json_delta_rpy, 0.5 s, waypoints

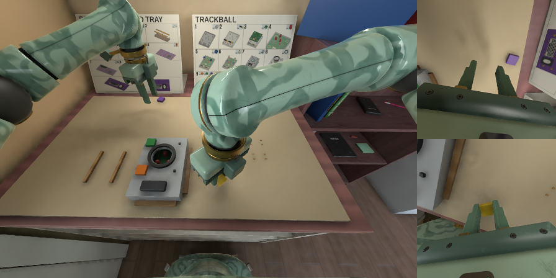R 354 -25 48, 0 0 -100, 63 -78 0, 24. L 642 205 74, -1 0 -100, 96 -29 -1, 38. Base. Head 0 51. Camera 213 0 364, 63 0 -78, 0 -100 0

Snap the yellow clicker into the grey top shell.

{"right": {"position": {"x": 72.8, "y": 74.5, "z": 35.5}, "rotation": {"roll": -0.1, "pitch": 0.0, "yaw": -28.0}, "grip": 0.00}, "left": {"position": {"x": -0.1, "y": 0.1, "z": -0.3}}, "base": {"forward": 0.0, "left": 0.1, "turn_left": 0.0}, "head": {"pan": -0.1, "tilt": 0.0}}
